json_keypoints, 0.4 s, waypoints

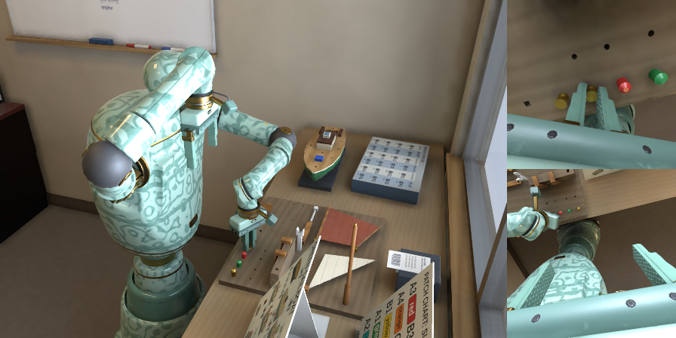R 303 -199 1278, 0 0 -100, 0 -100 0, 110. L 354 -27 871, 0 0 -100, -50 -86 0, 15. Base. Camera 745 -1089 1800, -29 82 -50, 94 33 -1
{"right": {"points": [303.3, -199.4, 1398.4, 303.2, -134.5, 1278.4, 303.2, -264.5, 1278.5]}, "left": {"points": [354.2, -26.8, 991.3, 345.0, -41.9, 871.3, 362.6, -11.8, 871.2]}, "base": [0.0, 0.0, 0.000]}

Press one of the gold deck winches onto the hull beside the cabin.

{"right": {"points": [303.3, -199.2, 1398.4, 303.2, -134.3, 1278.4, 303.3, -264.3, 1278.5]}, "left": {"points": [354.8, -27.2, 1001.7, 349.4, -35.9, 881.7, 359.4, -18.6, 881.6]}, "base": [0.0, 0.2, 0.000]}
